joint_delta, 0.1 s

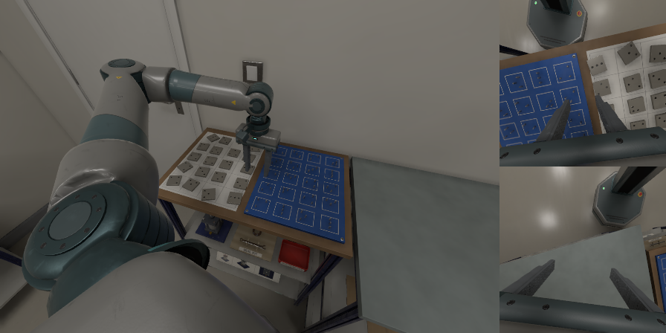R joints -31 135 29 114 123 -68 40, 519 -344 251, 0 0 -100, 0 100 0, 128. L joints 100 69 -103 126 -89 85 -102, 469 362 102, 0 -1 -100, -36 93 -1, 58. Torso joints 731. Base. Head 44 44. Camera 114 57 579, 51 49 -70, 69 -72 0

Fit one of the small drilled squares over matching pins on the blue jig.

L463560481504449476490500 B500500500
